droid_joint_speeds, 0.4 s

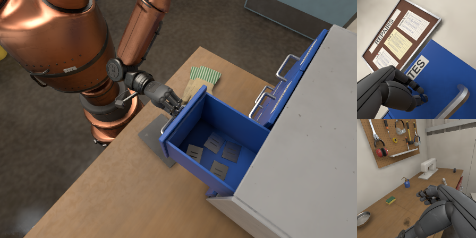R joints -8 26 -7 128 -11 -33 56, 540 -84 478, 41 72 -55, 86 -51 -2, 81, tips 13 -10 103, 18 89 104, 3 90 105, -11 90 102. L joints 55 61 27 121 -5 -103 -39, 485 425 327, 58 57 -59, -42 -41 -81, 0, tips 13 -31 104, 13 -47 106, 5 -36 62, -8 -34 55. Torso joints 410. Camera 699 405 793, -40 5 -92, 14 99 -1

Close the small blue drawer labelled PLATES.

[-0.02, 0.03, 0.00, -0.04, 0.02, 0.02, -0.01, 0.00, 0.000, 0.000, 0.000, 0.000, 0.000, 0.000, 0.000, 0.000, 0.000, 0.000, 0.000, 0.000, -0.03, 0.00, 0.00, -0.41, 0.03, 0.41, 0.03, 1.00, 0.000, 0.000, 0.000, 0.001, -0.004, 0.000, 0.000, 0.000, 0.000, 0.000, 0.000, 0.000, 0.000]
